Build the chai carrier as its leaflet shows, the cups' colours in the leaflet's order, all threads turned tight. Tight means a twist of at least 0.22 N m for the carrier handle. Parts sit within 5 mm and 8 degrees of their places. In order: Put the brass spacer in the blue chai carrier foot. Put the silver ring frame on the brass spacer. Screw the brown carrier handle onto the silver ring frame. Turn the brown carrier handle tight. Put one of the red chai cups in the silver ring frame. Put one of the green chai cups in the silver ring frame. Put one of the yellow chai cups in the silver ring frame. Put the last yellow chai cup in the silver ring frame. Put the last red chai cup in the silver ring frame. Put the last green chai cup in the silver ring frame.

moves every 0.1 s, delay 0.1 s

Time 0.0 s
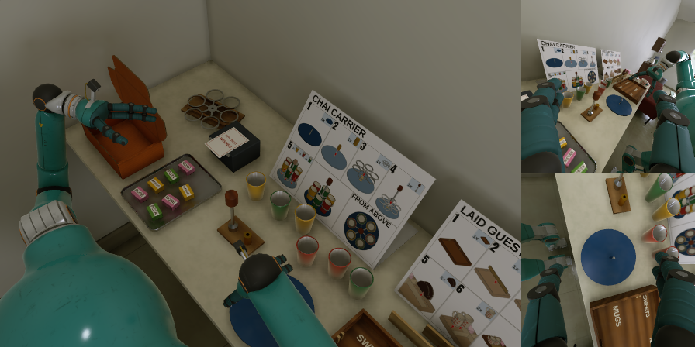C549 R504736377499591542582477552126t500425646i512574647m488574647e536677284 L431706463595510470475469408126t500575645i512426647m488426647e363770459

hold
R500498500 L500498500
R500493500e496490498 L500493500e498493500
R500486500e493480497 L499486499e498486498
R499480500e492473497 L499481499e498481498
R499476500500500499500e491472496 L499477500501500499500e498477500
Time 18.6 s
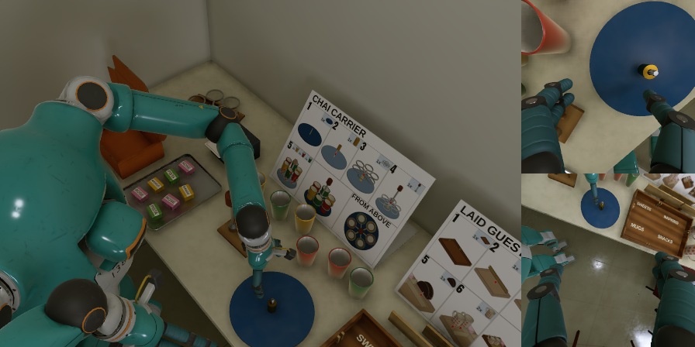C549 R470696331537591521585477453126t500425646i512574647m488574647e399635263 L510769404517598506472510405103t500561646i512441647m488441647e481712471

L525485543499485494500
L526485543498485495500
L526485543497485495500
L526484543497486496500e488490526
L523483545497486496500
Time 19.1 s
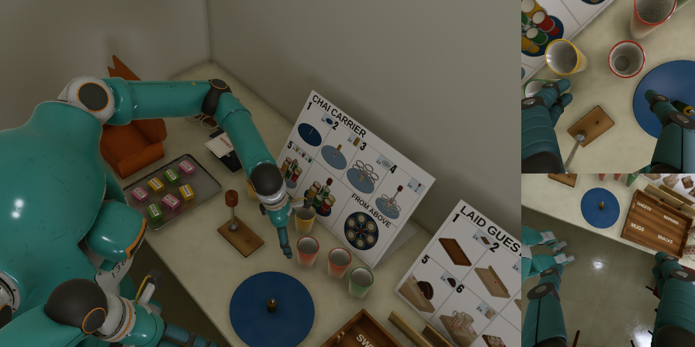C549 R470696331537591521585477453126t500425646i512574647m488574647e399635262 L524761428526596508502508400106t500562646i512439646m488439647e475706489

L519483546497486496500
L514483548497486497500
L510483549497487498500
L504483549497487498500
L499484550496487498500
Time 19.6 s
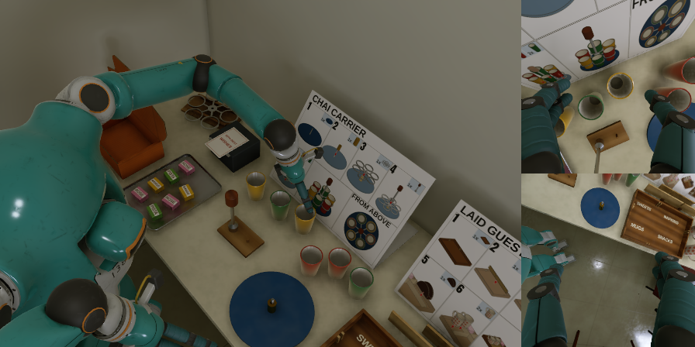C549 R470696331537591521585477453126t500425646i512574647m488574647e399635263 L533751457529595509530500405106t500563646i512439646m488439647e464697507

L495485550496488499500
L491486550497489499500
L487489550497490500500
L484491549497491500500
L481494548497491501500
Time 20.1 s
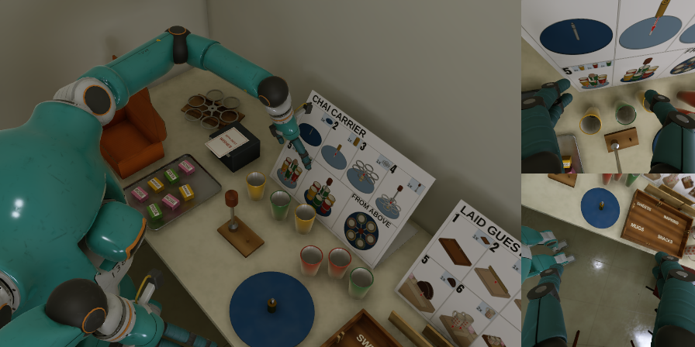C549 R470696331537591521585477453126t500425646i512574647m488574647e399635263 L527744485528596508549493413106t500563646i512439646m488439647e447685522

L478496547497491502500
L475499546497492502500
L473502545498493502500
L471505543498494503500
L470507542497494503500
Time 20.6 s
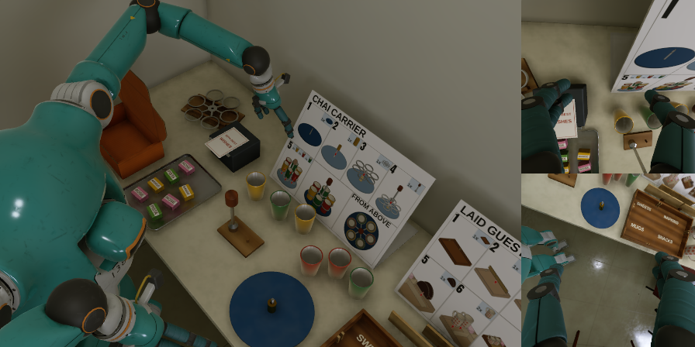C549 R470696331537591521585477453126t500425646i512574647m488574647e399635263 L514744509524597507561491421106t500563646i512439646m488439647e433671527

L469508541498494503500
L468510540498495504500
L467512539498495504500
L467513539498494504500
L466514538498494505500
